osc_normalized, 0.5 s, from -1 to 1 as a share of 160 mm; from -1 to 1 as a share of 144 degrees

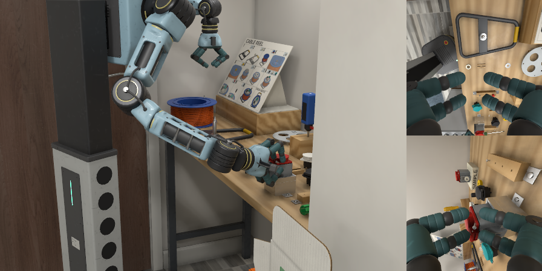R 201 -528 100, 95 -13 -29, -29 4 -96, 12, tips 19 -14 109, 19 14 109, -19 14 109, -19 -14 109. L 439 -15 290, 0 1 -100, 89 -46 0, 22, tips 19 19 109, 19 -19 109, -19 -19 109, -19 19 109. Base. Camera -914 -1341 575, 68 68 -28, 71 -71 -1

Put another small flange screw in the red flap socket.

[0.042, -0.006, -0.017, 0.000, 0.000, 0.000, 0.79, 0.000, 0.000, 0.000, 0.000, 0.000, 0.000, 0.000, 0.000, 0.000, 0.000, 0.000, 0.000, 0.000, 0.000, 0.000, 0.000, 0.000, 0.000, 0.60, 0.000, 0.000, 0.000, 0.000, 0.000, 0.000, 0.000, 0.000, 0.000, 0.000, 0.000, 0.000, 0.000, 0.000, 0.000]
